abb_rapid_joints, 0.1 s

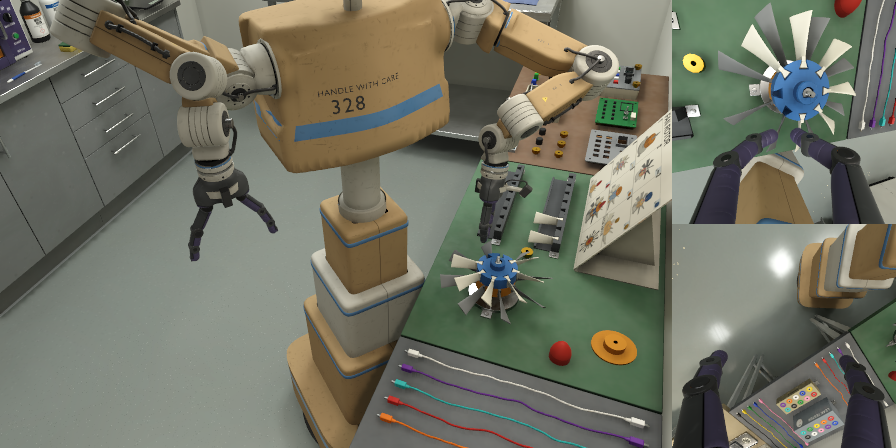R joints -15 131 20 133 -61 28 63, 272 -386 1167, 0 0 -100, 0 100 0, 126, tips 0 -74 146, 0 74 147. L joints 67 42 -100 130 -66 -40 -60, 268 192 927, 19 -19 -96, 63 -73 27, 13, tips 0 15 146, 0 -15 147. Torso joints 639. Base. Camera 1055 -497 1809, -72 28 -63, 42 90 -8
T_ROB_R: MoveAbsJ [-14.9,131.2,19.9,132.9,-60.7,27.9,63.2], vmax, fine, tool0;
T_ROB_R: g_MoveTo 126.1;
T_ROB_R: Set_thumb [0.0,-74.4,146.1];
T_ROB_R: Set_index [0.0,73.6,146.7];
T_ROB_L: MoveAbsJ [66.6,41.5,-100.2,129.9,-66.2,-40.0,-59.7], vmax, fine, tool0;
T_ROB_L: g_MoveTo 13.4;
T_ROB_L: Set_thumb [0.0,15.4,145.8];
T_ROB_L: Set_index [0.0,-14.6,146.6];
Set_torso [638.9];
Set_base [0.0,0.0,0.0];

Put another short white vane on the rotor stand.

T_ROB_L: MoveAbsJ [66.0,55.1,-99.0,134.8,-62.6,-37.3,-70.3], vmax, fine, tool0;
T_ROB_L: g_MoveTo 13.5;
T_ROB_L: Set_thumb [0.0,14.8,146.0];
T_ROB_L: Set_index [0.0,-14.9,146.7];
